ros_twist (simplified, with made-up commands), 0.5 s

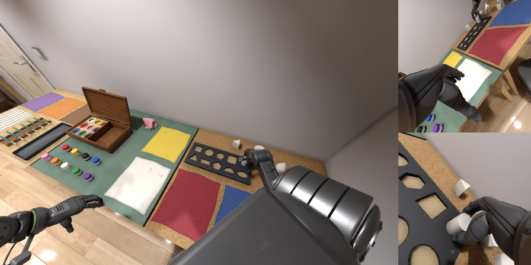R 313 -499 831, 0 0 -100, 73 -69 0, 37, tips 13 13 105, 20 63 105, 5 62 105, -8 36 47, -18 35 43. L 422 222 962, 0 0 -100, -34 94 0, 81, tips 13 10 103, 18 -89 104, 3 -90 105, -11 -90 102, -24 -88 86. Base. Camera 119 -44 1496, 58 -38 -72, -55 -84 0

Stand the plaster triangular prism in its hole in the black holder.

right_twist: {linear: {x: 0.000, y: 0.000, z: 0.000}, angular: {x: 0.00, y: 0.00, z: 0.00}}
right_gripper: {position: 0.051}
right_thumb: {thumb_x: 0.000, thumb_y: -0.004, thumb_z: 0.000}
right_index: {index_x: 0.000, index_y: 0.007, index_z: 0.000}
right_middle: {middle_x: 0.000, middle_y: 0.009, middle_z: 0.000}
right_ring: {ring_x: 0.000, ring_y: -0.003, ring_z: 0.014}
right_little: {little_x: 0.001, little_y: -0.003, little_z: 0.011}
left_twist: {linear: {x: 0.000, y: 0.000, z: 0.000}, angular: {x: 0.00, y: 0.00, z: 0.00}}
left_gripper: {position: 0.081}
left_thumb: {thumb_x: 0.000, thumb_y: 0.000, thumb_z: 0.000}
left_index: {index_x: 0.000, index_y: 0.000, index_z: 0.000}
left_middle: {middle_x: 0.000, middle_y: 0.000, middle_z: 0.000}
left_ring: {ring_x: 0.000, ring_y: 0.000, ring_z: 0.000}
left_little: {little_x: 0.000, little_y: 0.000, little_z: 0.000}
cmd_vel: {linear: {x: 0.000, y: 0.000}, angular: {z: 0.000}}
